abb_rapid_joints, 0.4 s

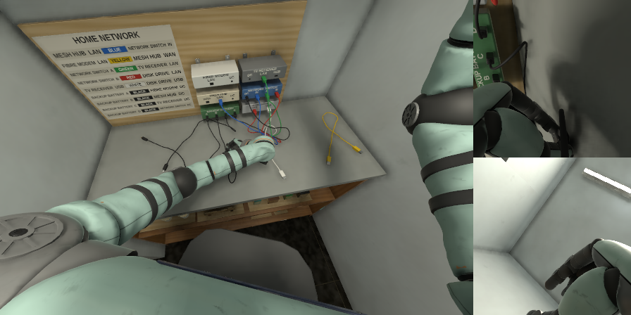R joints 91 24 3 87 105 -30 -58, 475 -48 812, 60 71 37, -62 13 77, 16, tips 13 20 104, 12 60 105, 6 36 63. L joints 48 6 -48 67 45 -151 110, 496 147 11, -28 68 -68, -92 -38 0, 2, tips 12 -30 105, 13 -52 106, 5 -37 62. Torso joints 266. Base. Head 12 51. Camera 119 15 580, 53 13 -84, 20 -98 -2
T_ROB_R: MoveAbsJ [90.6,23.7,3.0,86.8,104.9,-30.4,-57.6], vmax, fine, tool0;
T_ROB_R: g_MoveTo 16.0;
T_ROB_R: Set_thumb [13.1,19.5,104.1];
T_ROB_R: Set_index [12.4,59.8,105.2];
T_ROB_R: Set_middle [5.7,36.5,62.5];
T_ROB_L: MoveAbsJ [48.0,6.4,-48.5,67.0,45.2,-151.1,110.0], vmax, fine, tool0;
T_ROB_L: g_MoveTo 1.6;
T_ROB_L: Set_thumb [12.2,-30.1,105.2];
T_ROB_L: Set_index [13.0,-52.0,105.9];
T_ROB_L: Set_middle [5.4,-36.5,62.0];
Set_torso [266.1];
Set_base [0.0,0.0,0.0];
Set_head [11.7,51.0];

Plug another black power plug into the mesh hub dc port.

T_ROB_R: MoveAbsJ [90.7,23.7,2.9,86.9,104.7,-30.3,-57.4], vmax, fine, tool0;
T_ROB_R: g_MoveTo 16.1;
T_ROB_R: Set_thumb [13.6,19.2,104.1];
T_ROB_R: Set_index [12.2,60.0,105.1];
T_ROB_R: Set_middle [5.6,36.6,62.0];
T_ROB_L: MoveAbsJ [52.7,1.7,-47.5,60.1,44.7,-150.1,109.3], vmax, fine, tool0;
T_ROB_L: g_MoveTo 0.0;
T_ROB_L: Set_thumb [13.4,-41.6,101.3];
T_ROB_L: Set_index [14.9,-39.8,101.9];
T_ROB_L: Set_middle [5.4,-36.5,59.0];
Set_base [-0.1,-0.1,0.0];
